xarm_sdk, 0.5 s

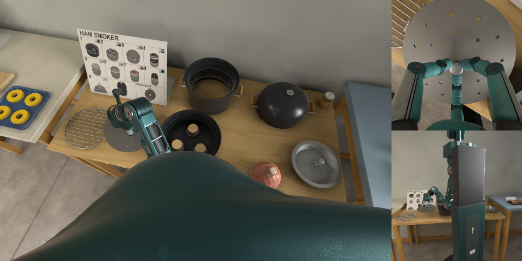R 489 199 123, 26 12 -96, -30 -93 -20, 18, tips 0 -18 151, 14 8 150, -15 9 151. Base. Camera 92 -10 776, 44 -8 -89, -17 -99 0
arm.set_servo_cartesian([488.9, 199.5, 122.9, -168.3, -12.1, -20.0])
arm.set_gripper_position(102)
arm.move_thumb(0.0, -17.8, 151.2)
arm.move_index(14.1, 8.2, 150.3)
arm.move_middle(-15.0, 8.7, 151.1)
base.move(0.0, 0.0, 0.0)

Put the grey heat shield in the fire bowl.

arm.set_servo_cartesian([489.9, 101.1, 176.0, -169.0, -11.3, -29.6])
arm.set_gripper_position(16)
arm.move_thumb(0.0, 1.0, 141.2)
arm.move_index(-6.7, -4.7, 136.3)
arm.move_middle(7.8, -5.2, 136.2)
base.move(0.1, 0.0, 0.0)
